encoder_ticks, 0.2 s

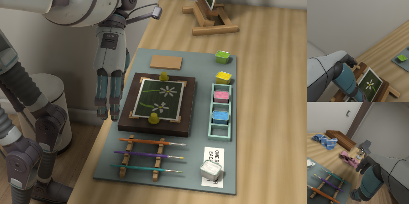R joints 126 45 -125 130 -108 110 -15, 523 -284 176, 0 -17 -99, 14 -98 16, 68, tips 21 14 153, 34 102 155, 9 102 155. L joints 35 44 11 116 45 -93 11, 636 473 222, 0 0 -100, -100 0 0, 119, tips 21 13 152, 30 -130 154, 6 -130 154. Torso joints 492. Camera 833 -976 781, -23 74 -63, 96 29 -1
3480,2561,627,3530,818,3302,1883,68,21,14,153,34,102,155,9,102,155,2448,2551,2177,3372,2560,985,2169,119,21,13,152,30,-130,154,6,-130,154,492

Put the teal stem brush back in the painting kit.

3482,2559,632,3535,830,3307,1887,68,21,13,153,34,102,155,9,102,155,2448,2551,2177,3372,2560,985,2169,119,21,13,152,30,-130,154,6,-130,154,492
